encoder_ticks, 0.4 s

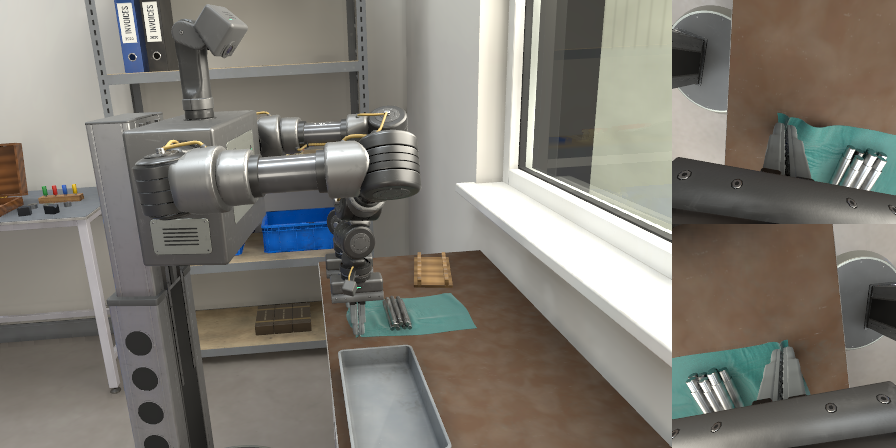R joints 95 4 -119 120 -63 -9 105, 372 -68 13, 0 0 -100, -99 -13 0, 2. L joints 94 3 -118 124 -65 -11 125, 347 69 13, 0 0 -100, 99 12 0, 2. Torso joints 704. Base. Camera 447 -1153 581, -10 95 -29, 99 9 -5
3130,2094,697,3412,1336,1942,3240,2,3117,2082,709,3460,1313,1918,3466,2,704,0,0,2048

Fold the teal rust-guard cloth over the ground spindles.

3133,2096,699,3409,1335,1946,3236,0,3119,2086,711,3456,1313,1922,3459,0,703,0,0,2048
